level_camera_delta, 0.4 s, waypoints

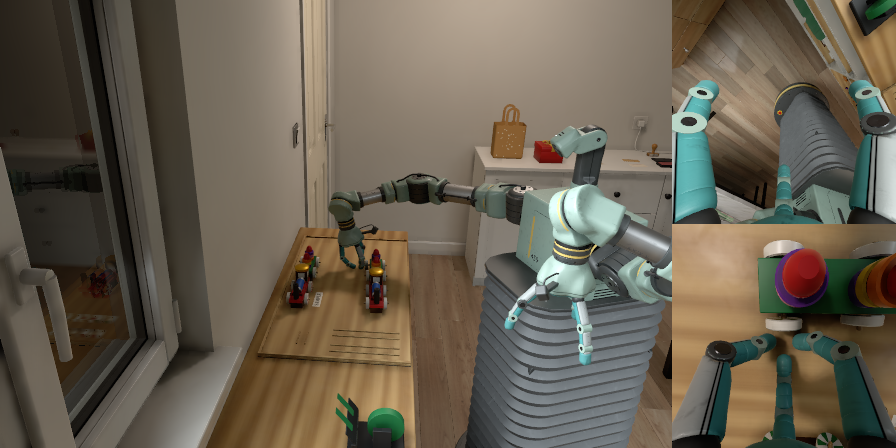R 76 885 1728, 25 97 -1, -53 13 -84, 20, tips 0 -19 146, 17 10 145, -14 8 146. L 405 566 836, 0 100 0, -96 0 29, 142, tips 0 82 147, 71 -41 147, -71 -41 147. Base. Camera 1697, 0 39 92, 100 0 0

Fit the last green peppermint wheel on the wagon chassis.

R512500501501502500504t500499501i501500501m497502501 L501500500 B500500500
